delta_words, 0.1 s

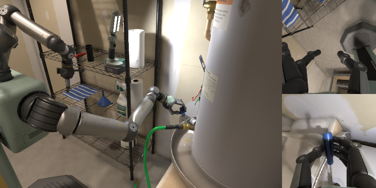R 265 672 1003, 80 59 3, 59 -81 6, 18, tips 0 -19 144, 23 16 146, 0 17 146, -23 17 146. L -448 489 990, -26 95 19, 35 27 -90, 45, tips 0 33 145, 23 -103 129, 0 -30 146, -23 -101 131. Camera 1355, 0 48 88, 100 0 0

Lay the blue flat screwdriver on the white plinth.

R near 1 tipaway 0 close 15t500529485i500485494m500484494r500483494 L right 0 open 1t500500500i500500501m500500500r500497498
